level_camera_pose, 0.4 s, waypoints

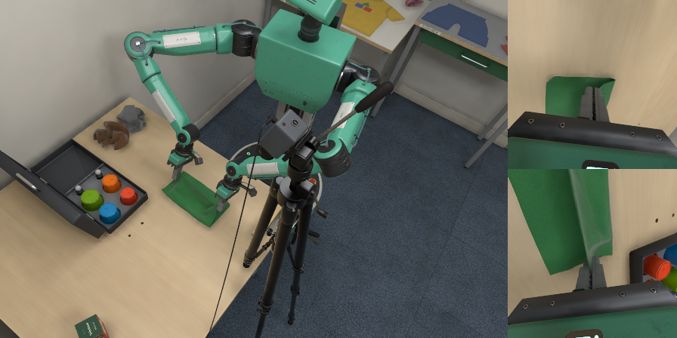R -180 1361 911, -24 91 -33, -52 -41 -75, 2. L 12 1360 774, -26 92 -30, -53 -40 -75, 2. Base. Camera 1418, 9 81 58, 99 -11 0
R455840478476591467448459425002 L503840443474592470447460425002 B500500500

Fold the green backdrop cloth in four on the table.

R459845484471586459450450429000 L508846450468587461450450429000
